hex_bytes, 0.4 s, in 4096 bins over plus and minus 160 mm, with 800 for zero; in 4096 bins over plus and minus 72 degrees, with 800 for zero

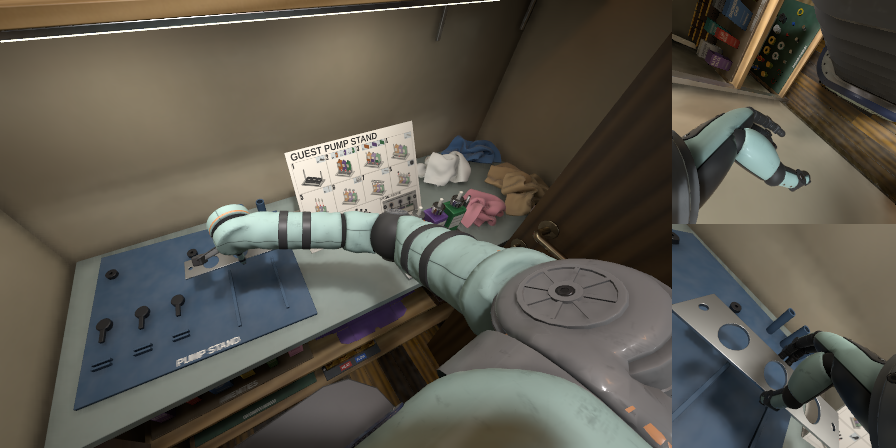R -226 539 399, 0 100 0, -40 0 92, 47, tips 13 8 104, 21 68 105, 6 68 105. L -287 872 -236, 5 85 -53, 41 -50 -76, 39, tips 13 -4 104, 12 -75 105, 6 -36 62. Base. Head -31 46. Camera 1483, 1 74 67, 100 -2 0

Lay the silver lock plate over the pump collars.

5FC86641D800800800999800800800800800800800800800800800800800800800835800800800800800800800800800800800800800800
